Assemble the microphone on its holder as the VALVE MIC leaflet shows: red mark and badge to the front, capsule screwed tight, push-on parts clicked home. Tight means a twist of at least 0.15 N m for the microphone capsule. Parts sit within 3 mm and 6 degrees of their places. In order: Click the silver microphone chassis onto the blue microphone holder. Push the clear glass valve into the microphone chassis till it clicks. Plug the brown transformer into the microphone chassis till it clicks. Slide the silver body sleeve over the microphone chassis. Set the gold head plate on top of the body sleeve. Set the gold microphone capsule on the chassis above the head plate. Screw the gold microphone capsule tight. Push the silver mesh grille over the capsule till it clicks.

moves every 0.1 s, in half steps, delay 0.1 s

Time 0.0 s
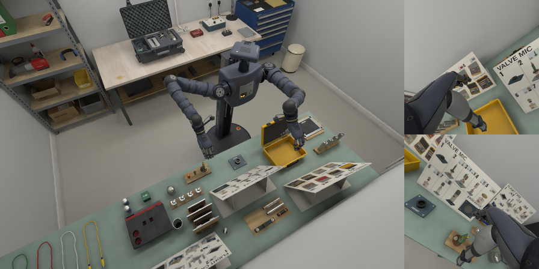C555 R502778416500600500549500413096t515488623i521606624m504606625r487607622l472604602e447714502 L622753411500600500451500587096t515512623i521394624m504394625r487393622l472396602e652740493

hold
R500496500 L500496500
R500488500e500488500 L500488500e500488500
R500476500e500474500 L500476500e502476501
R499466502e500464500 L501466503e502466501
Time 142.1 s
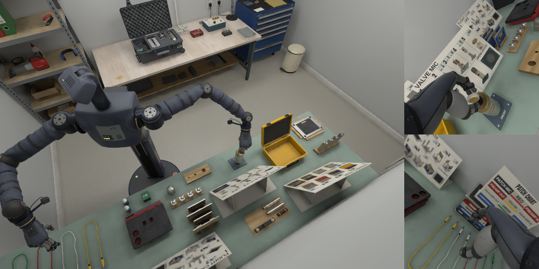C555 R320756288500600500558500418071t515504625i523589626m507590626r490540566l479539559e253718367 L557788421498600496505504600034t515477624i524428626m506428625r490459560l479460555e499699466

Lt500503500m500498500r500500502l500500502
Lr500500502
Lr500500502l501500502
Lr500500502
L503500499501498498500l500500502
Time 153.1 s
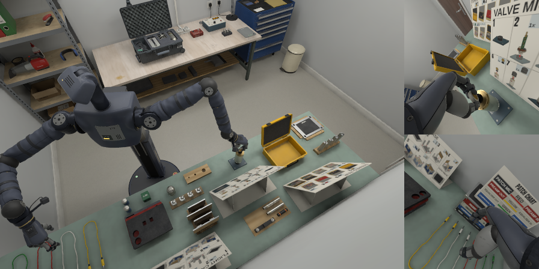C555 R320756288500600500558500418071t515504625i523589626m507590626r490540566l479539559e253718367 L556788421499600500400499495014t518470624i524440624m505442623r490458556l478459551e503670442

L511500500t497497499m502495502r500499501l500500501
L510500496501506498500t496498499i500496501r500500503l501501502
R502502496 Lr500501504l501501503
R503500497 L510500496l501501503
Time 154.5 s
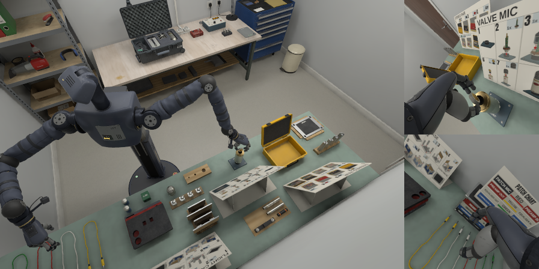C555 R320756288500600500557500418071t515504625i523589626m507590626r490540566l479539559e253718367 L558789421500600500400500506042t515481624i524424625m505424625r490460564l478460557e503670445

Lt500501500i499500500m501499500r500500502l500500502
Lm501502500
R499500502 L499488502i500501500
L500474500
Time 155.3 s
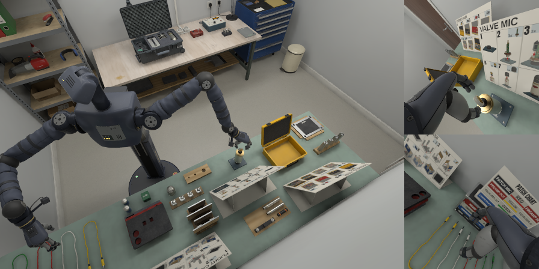C555 R320756288500600500558500418071t515504625i523589626m507590626r490540566l479539559e253718367 L557780421500600500400500506043t515482624i524424625m507424625r490460566l478460559e499663444

L500500500
hold
L500500500
hold
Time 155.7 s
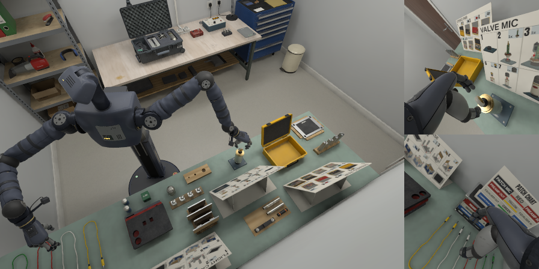C555 R320756288500600500558500418071t515504625i523589626m507590626r490540566l479539559e253718367 L558780421500600500400500506043t515482624i524424625m507424625r490460566l478460559e499663444

hold
hold
L485486494500512500500t500507500i500493500m500493500
L467474484500524500500t500513500i500487500m500487500
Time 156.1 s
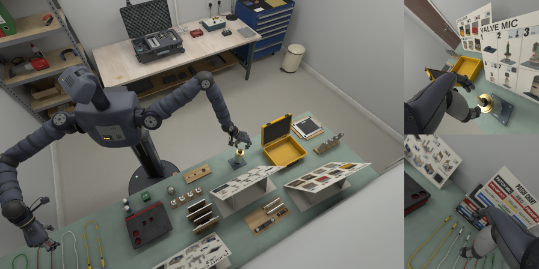C555 R320756288500600500558500418071t515504625i523589626m507590626r490540566l479539559e253718367 L556779420500600500400500509046t515483624i524423625m507423625r490460566l478460559e498662445

L443480476500540500500i500488500
L424492469500552500500
L418508464499558502500t500503500
L418522462499560502500
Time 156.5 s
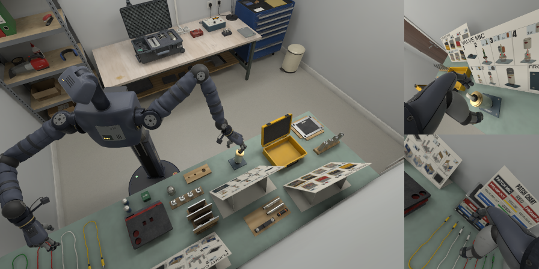C555 R320756288500600500558500418071t515504625i523589626m507590626r490540566l479539559e253718367 L541777413500600501410500544069t515495624i524411625m507411625r490460566l478460559e493662457

L420528463500560500500
L418528462499558502500
L418526462499558502500
L416526463498560499500
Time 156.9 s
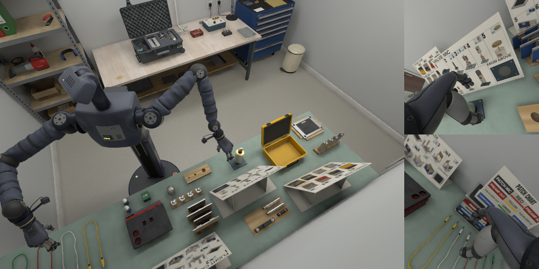C555 R320756288500600500558500418071t515504625i523589626m507590626r490540566l479539559e253718367 L523783405500600501439499579070t515496624i524411625m507411625r490460566l478460559e491669466

L416526463498560499500
L418528462499558502500
L420528463501558503500
L420528463499558502500
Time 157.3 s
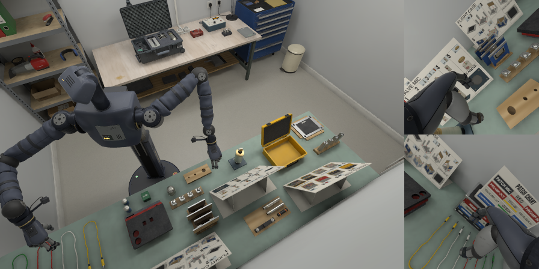C555 R320756288500600500558500418071t515504625i523589626m507590626r490540566l479539559e253718367 L507789398500600500475500597070t515496624i524411625m507411625r490460566l478460559e493676468

L418526462499558502500
L416526463500558500500
L416526461500558500500
L418528462500560500500
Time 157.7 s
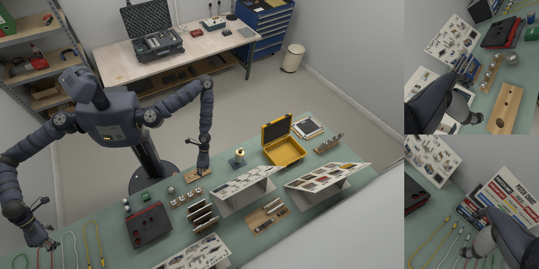C555 R320756288500600500558500418071t515504625i523589626m507590626r490540566l479539559e253718367 L486795388500600500525500597070t515496624i524411625m507411625r490460566l478460559e502683457

L420528463500560500500
L422526464500558500500
L429522468499550502500
L436520472501544503500e522526420
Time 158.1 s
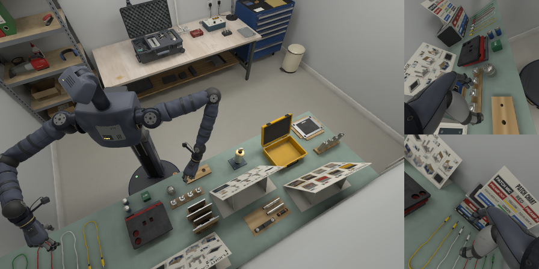C555 R320756288500600500557500418071t515504625i523589626m507590626r490540566l479539559e253718367 L469801381500600500564500577070t515496624i524411625m507411625r490460566l478460559e510689438

L440518473500542500500e516530424
L434520471500544500500
L429522468499548502500
L426526465500554500500
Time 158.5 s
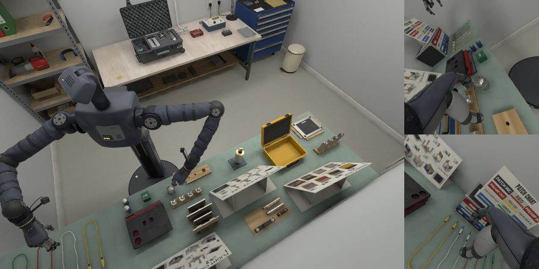C555 R320756288500600500557500418071t515504625i523589626m507590626r490540566l479539559e253717367 L455806374499600500586500551070t515496624i524411625m507411625r490460566l478460559e513700424

L425526463498556499500
L435526469498546499500
L453526478500534500500
L473516487500520500500e489550485
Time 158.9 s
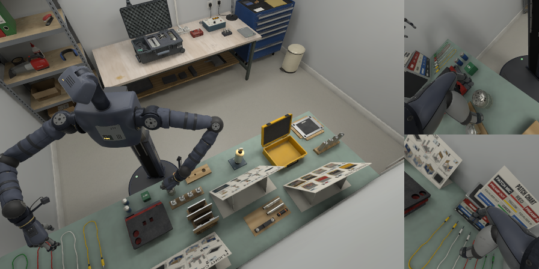C555 R320756288500600500558500418071t515504625i523589626m507590626r490540566l479539559e253717367 L442811368500600500598500520070t515496624i524411625m507411625r490460566l478460559e512716417

hold
hold
hold
hold
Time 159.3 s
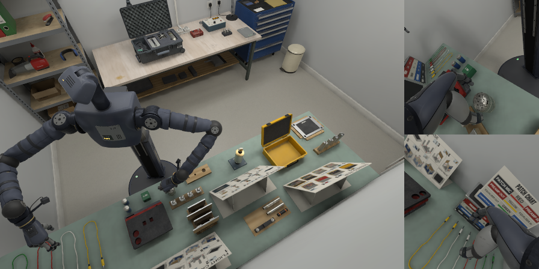C555 R320756288500600500558500418071t515504625i523589626m507590626r490540566l479539559e253718367 L440813367500600500599500515070t515496624i524411625m507411625r490460566l478460559e511723415

hold
L500522500
L500544500
L500556500
L503558499
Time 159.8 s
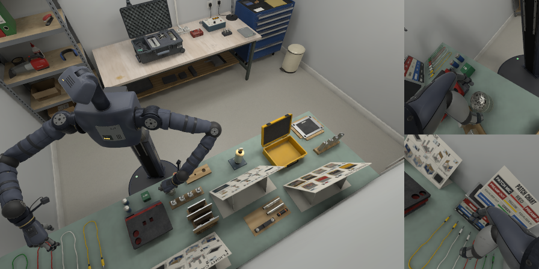C555 R320756288500600500558500418071t515504625i523589626m507590626r490540566l479539559e253718367 L440819367500600500599500515070t515496624i524411625m507411625r490460566l478460559e509728414

L502550501
L500536500
L500518500
hold
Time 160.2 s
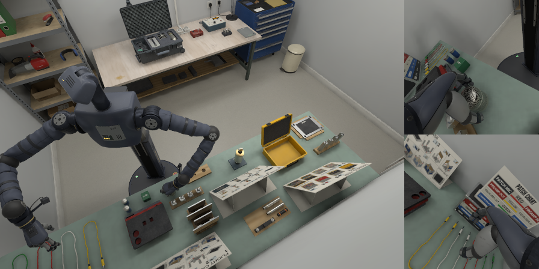C555 R320756288500600500558500418071t515504625i523589626m507590626r490540566l479539559e253718367 L440829367500600500599500515070t515496624i524411625m507411625r490460566l478460559e507733414

hold
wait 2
Lt500491500i500509500m500508500
Lt500487500i500512500m500512500
Lt500488500i500512500m500512500
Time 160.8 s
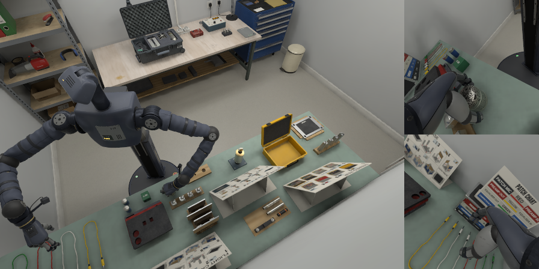C555 R320756288500600500558500418071t515504625i523589626m507590626r490540566l479539559e253718367 L440829367500600500599500515056t515489624i524418625m507418625r490460566l478460559e507733414

Lt500489500i500511500m500511500
Lt501493499i500503499m500502499r500500499
Lt502475495i499510498m499509497r500500497l501500498
Lt504459488i498517496m499516494
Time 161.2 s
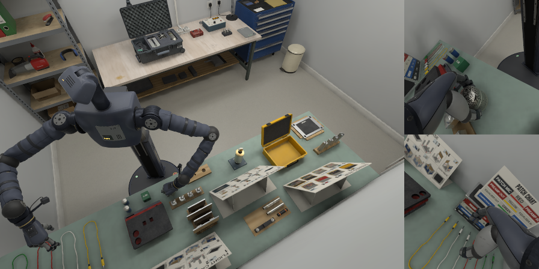C555 R320756288500600500558500418071t515504625i523589626m507590626r490540566l479539559e253718367 L440829367500600500599500515050t515486624i524421625m506421625r490460565l478460559e507733414

Lt504458487i498521496m499520494r500500497l501499497
L500494500t504457486i497525495m500523493r500500497
L499482502t504457485l500500498
L502460501500498500500r500500497l500500498
